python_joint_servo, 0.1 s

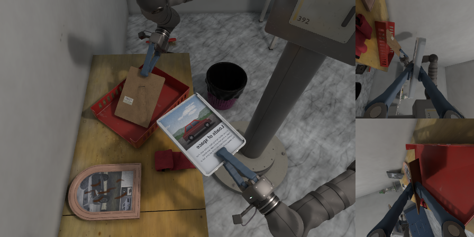R joints 90 31 142 119 75 141 41, 353 -504 138, 88 14 -44, -44 -7 -90, 2. L joints 50 15 -60 50 -59 95 -43, 546 -67 230, -28 -95 12, 4 11 99, 2. Camera 889 -7 901, -47 -29 -83, -55 84 1
right.servo_j([1.569, 0.539, 2.480, 2.076, 1.302, 2.469, 0.722])
right.gripper.move(0.002)
left.servo_j([0.867, 0.253, -1.048, 0.870, -1.037, 1.650, -0.743])
left.gripper.move(0.002)

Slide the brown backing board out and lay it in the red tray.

right.servo_j([1.428, 0.397, 2.431, 2.054, 1.478, 2.412, 0.901])
right.gripper.move(0.000)
left.servo_j([0.866, 0.252, -1.047, 0.868, -1.035, 1.653, -0.746])
left.gripper.move(0.000)
